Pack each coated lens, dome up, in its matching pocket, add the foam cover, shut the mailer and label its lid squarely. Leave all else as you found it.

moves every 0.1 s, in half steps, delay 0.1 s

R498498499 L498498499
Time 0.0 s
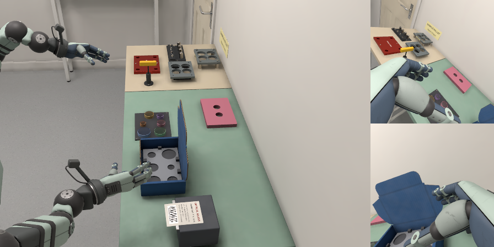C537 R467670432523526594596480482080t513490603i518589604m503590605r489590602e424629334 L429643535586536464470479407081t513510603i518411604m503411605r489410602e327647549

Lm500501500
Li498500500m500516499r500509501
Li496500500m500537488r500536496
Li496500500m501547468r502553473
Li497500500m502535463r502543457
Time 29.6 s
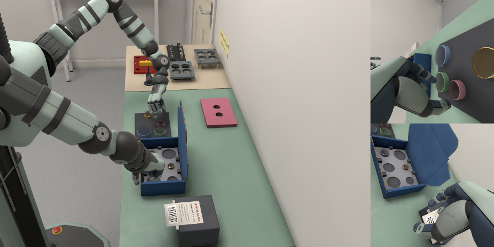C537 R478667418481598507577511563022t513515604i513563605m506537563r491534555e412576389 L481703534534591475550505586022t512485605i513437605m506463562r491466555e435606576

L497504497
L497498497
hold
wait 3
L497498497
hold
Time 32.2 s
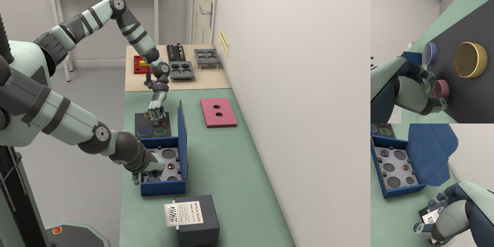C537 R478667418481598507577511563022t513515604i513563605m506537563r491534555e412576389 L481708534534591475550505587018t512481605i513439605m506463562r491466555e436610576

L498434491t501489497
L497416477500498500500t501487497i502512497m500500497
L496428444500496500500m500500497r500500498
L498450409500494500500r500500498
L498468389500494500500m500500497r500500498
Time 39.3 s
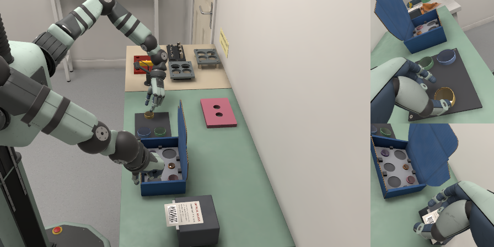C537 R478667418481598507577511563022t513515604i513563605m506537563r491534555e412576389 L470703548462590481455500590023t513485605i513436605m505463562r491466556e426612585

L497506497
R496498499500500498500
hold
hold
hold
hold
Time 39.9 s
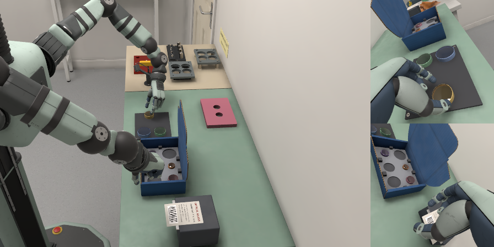C537 R478667418482598507577510563022t513515604i513563605m506537563r491534555e412576389 L469704547462590481455500589023t513485605i513436605m505463562r491466556e426613585

L497498497
L497498495
hold
L497498497
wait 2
L497506497t500503500i500497500
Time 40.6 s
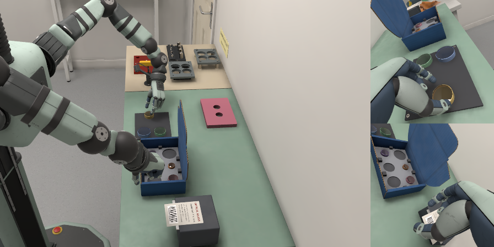C537 R478667418481598507577510563022t513515604i513563605m506537563r491534555e412576389 L469705547462591481455500589023t513485605i513436605m505463562r491466556e426613585

L497514497t500505500i500496500
L496520499
L496520499i500498500
L497512497
hold
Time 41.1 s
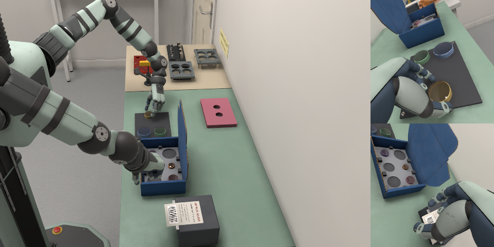C537 R478667418481598507577510563022t513515604i513563605m506537563r491534555e412576389 L469709547462590481455500590030t513490605i513432605m505463563r491466556e428615584

hold
hold
Lt500496500i500503500
L498500500t500495500i500505500
Lt500495500i500505500
Lt500495500i500505500
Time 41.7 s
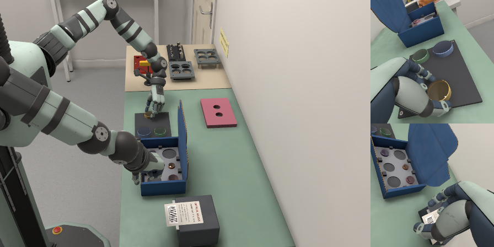C537 R478667418481598507577510563022t513515604i513563605m506537563r491534555e412576389 L469709547462591481455500589024t513486605i513436605m505463563r491466556e428615584

Lt500495500i500505500
Lt500500499i500501500
Lt500496499i500505499m500500499r500500499
Lt501491498i501509498m500500497r500500498
Lt501488498i501512498r500500497
Lm500500497
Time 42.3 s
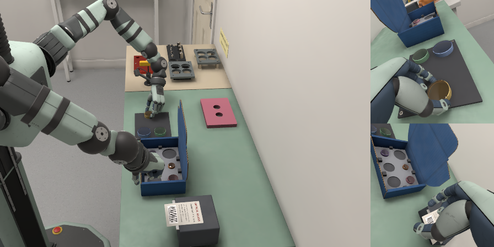C537 R478667418481598507577510563022t513515604i513563605m506537563r491534555e412576389 L469709547462591481455500589021t513484604i513438605m505463561r491466554e428615584

Lm500500497r500500498
Lt501488498r500500498
Lm500500497r500500498
hold
L498488500i502511498m500500498r500499498
L498472500m500500498r500499498
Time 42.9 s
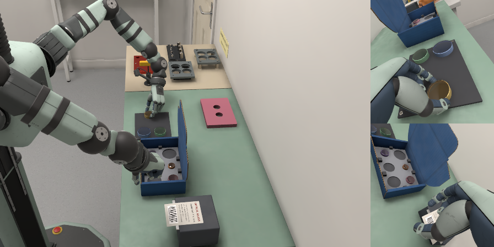C537 R478667418481598507577510563022t513515604i513563605m506537563r491534555e412576389 L469709547462591481455500589020t513484604i512438605m505463556r491466550e428615584

L497448493
L499424485m500499498r500499498
L502422464
L506436430e498474491
L510458402e518488484
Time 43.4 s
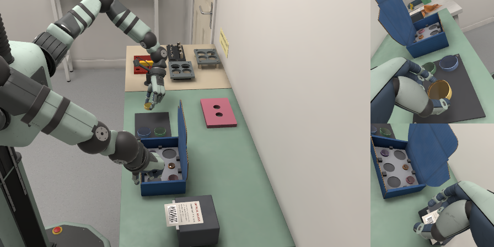C537 R478667418481598507577510563022t513515604i513563605m506537563r491534555e412576389 L470694542462591481455500589021t513484604i513438606m505462553r491465548e424606584

R498500498 L515474391
L513484386
L514488384
L513492386
L512498384498500500500
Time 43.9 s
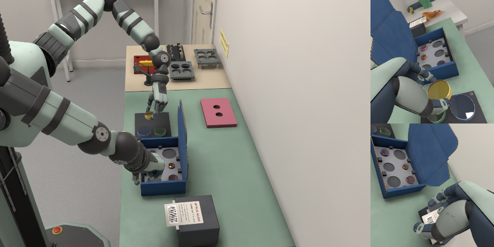C537 R478667418481598507577510563022t513515604i513563605m506537563r491534555e412576389 L474689513462591481456500590021t513484604i513438606m505462553r491464547e435604574

L512504384
L514508384
L513514386
L512518392
L511530414
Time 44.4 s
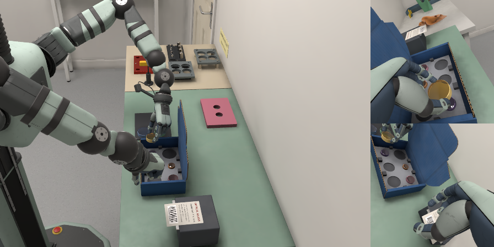C537 R478667418481598507577510563022t513515604i513563605m506537563r491534555e412576389 L478691482462590481456500590021t513484604i513438606m505462553r491464547e451606555

L506548446
L501554476
L501546494e517542487
L500532502
hold
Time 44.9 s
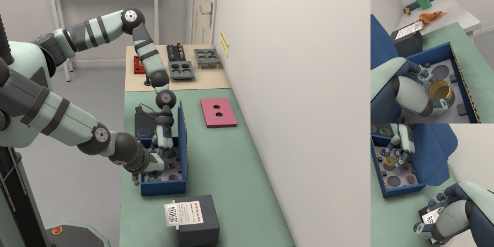C537 R478667418482598507577510563022t513515604i513563605m506537563r491534555e412576389 L480703471462591481456500590021t513484604i513438606m505462553r491464547e457615548

hold
hold
hold
hold
L497500503
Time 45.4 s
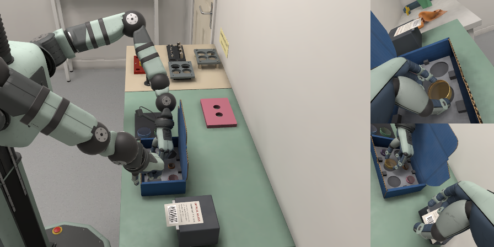C537 R478667418481598507577510563022t513515604i513563605m506537563r491534555e412576389 L480704471462591481456500590021t513484604i513438606m505462553r491464547e457615548

hold
hold
hold
L497504497
L495510495
L495512495
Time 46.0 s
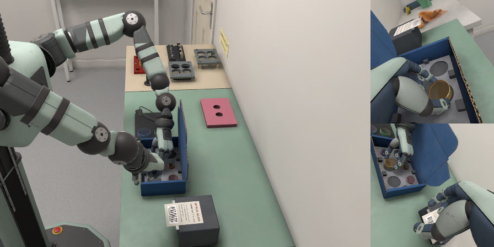C537 R478667418481598507577510563022t513515604i513563605m506537563r491534555e412576389 L480705471462591481456500590021t513484604i513438606m505462553r491464547e457616547

L497512497
L498508500
L500504500
L498502500
L497502497
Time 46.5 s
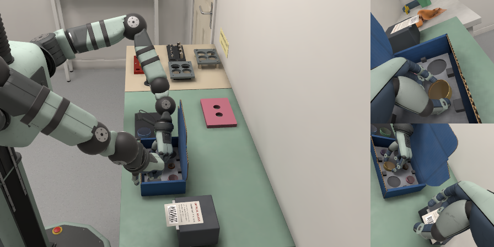C537 R478667418481598507577510563022t513515604i513563605m506537563r491534555e412576389 L480707471462591481456500590021t513484604i513438606m505462553r491464547e458617546

hold
L498500498
hold
hold
Lt501492499i500509498
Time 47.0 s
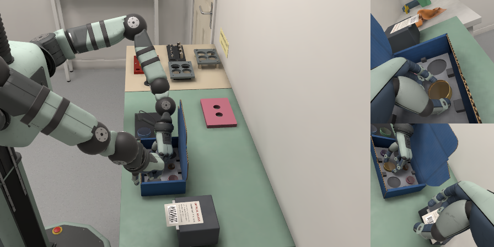C537 R478667418481598507577510563022t513515604i513563605m506537563r491534555e412576389 L480707470462591481456500590021t513484604i513438606m505462553r491464547e458617546

Lt500497500i500503500
L498498502t500501500i500499500
hold
Lt500501500i501499500
Lt500501500
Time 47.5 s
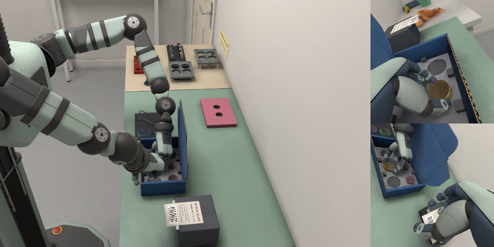C537 R478667418481598507577510563022t513515604i513563605m506537563r491534555e412576389 L480707470462591481456500590023t513485604i513436606m505462553r491464547e458617546

Lt500503500i500497500
L498498500t500506500i500495500m500501503r500501502
Lt499506500i499496500m500500505r500501504
Lt499505500m500500505r500501505
Lt499502500m500500505r500501505
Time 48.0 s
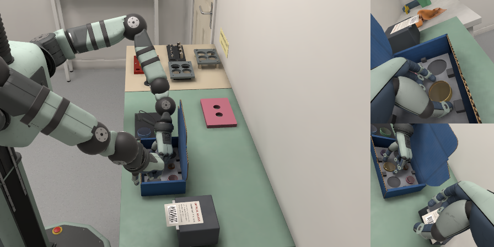C537 R478667418481598507577510563022t513515604i513563605m506537563r491534555e412576389 L480707470462591481456500590031t513491605i513432606m505463557r491466551e458617546

Lm500501504r500501504
L498496502m500501503
L498484502m500500502
L498466502t500499500
L497444503500498500500t500498500
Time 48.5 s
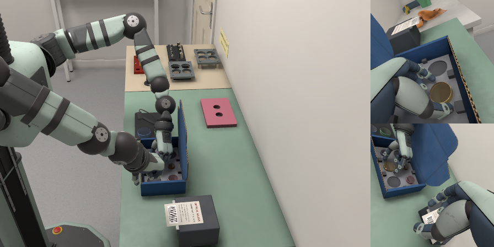C537 R478667418481598507577510563022t513515604i513563605m506537563r491534555e412576389 L480702470462591481455500589031t513491605i513432606m505463562r491467555e457615547

L497430514500494502500
L498436545498484502500
L501450576497472503500
L502466601497462503500
L503480612497458503500
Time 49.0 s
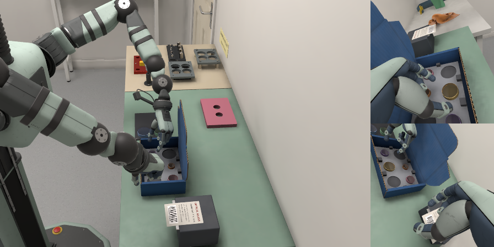C537 R478667418481598507577510563022t513515604i513563605m506537563r491534555e412576389 L480689484465590472439501579030t513490605i513432606m505463562r491467555e446606563

L501494613495458505500e425518596
L501502613497458505500e422532589
L502512609497458503500e421538578
L501524603497458503500
L498546580497468503500
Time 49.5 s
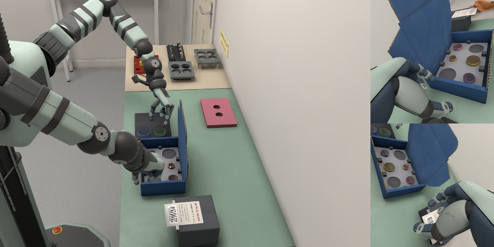C537 R478667418481598507577510563022t513515604i513563605m506537563r491534555e412576389 L481691514476587457413501549030t513490605i513432606m505463562r491467555e424614586

L499560551500480502500
L501556525500490500500
L499542506500496500500
L498522498
hold
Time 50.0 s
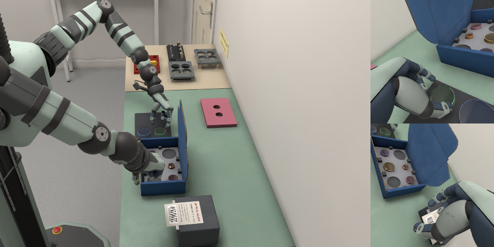C537 R479667418481598507577510563022t513515604i513563605m506537563r491534555e412576389 L482704521480586454408500540030t513490605i513432606m505463562r491467555e424620588

L496498499
hold
hold
hold
L498498498
hold
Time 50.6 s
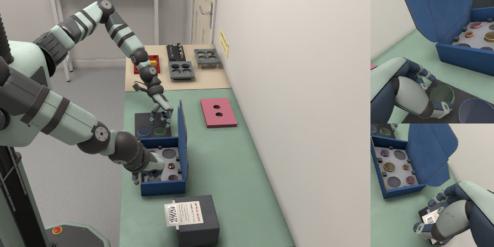C537 R478667418481598507577510563022t513515604i513563605m506537563r491534555e412576389 L482704521480586454408500540030t513490605i513432606m505463562r491467555e424620588

L497498497
hold
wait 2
L498510498t500503500i500497500
L498520498
L498524498
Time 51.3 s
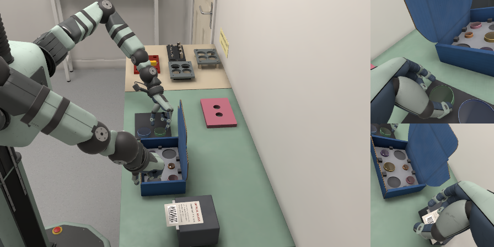C537 R478667418481598507577510563022t513515604i513563605m506537563r491534555e412576389 L482706520480586454409500540032t513491605i513430606m505463562r491467555e425621587

L498522500
L498514500
hold
hold
hold
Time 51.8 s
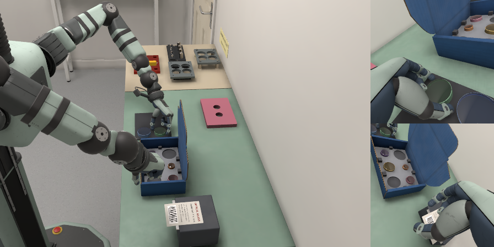C537 R478667418481598507577510563022t513515604i513563605m506537563r491534555e412576389 L482710520480586454408500540034t513492605i513429606m505463562r491467555e427622586

Lt500496500i500502500
Lt500495500i500503500
Lt500495500
Lt500496500i500504500
Lt500496500i500505500
Lt500496500
Li500503499
Lt500493499i500507499m500500498r500499499
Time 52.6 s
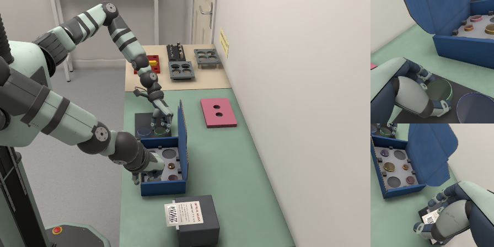C537 R478667418481598507577510563022t513515604i513563605m506537563r491534555e412576389 L482710520480586454408500540026t513487605i513433606m505463562r491467555e427622586

Lt501488498i501511498m500500497r500500497
hold
Lt501488498i502513498m500500497r500500498
Lt500490499i501511499r500500498
Lt500494499i501507499m500500497r500500498
Lt500495499i500506499r500500498
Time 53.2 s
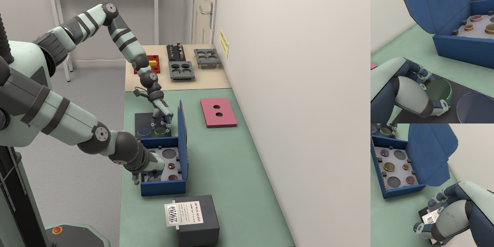C537 R478667418481598507577510563022t513515604i513563605m506537563r491534555e412576389 L482710520480586454408500540025t513486605i513434605m505463558r491466551e427622586

L498488500m500500498r500499499
L498472500i500505500
L497448495
L495424487
L494420462500498500500
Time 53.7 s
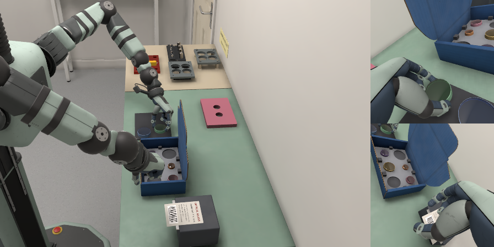C537 R478667418481598507577510563022t513515604i513563605m506537563r491534555e412576389 L482702520480586454408500540025t513486604i512434605m505463555r491465550e422619588

L496436429500494500500
L497458403502492502500
L497474387502492502500i501506499m500500501e571460442
L496486382500492500500t500493499i501507499
L494492382498492500500t500492499i501508499
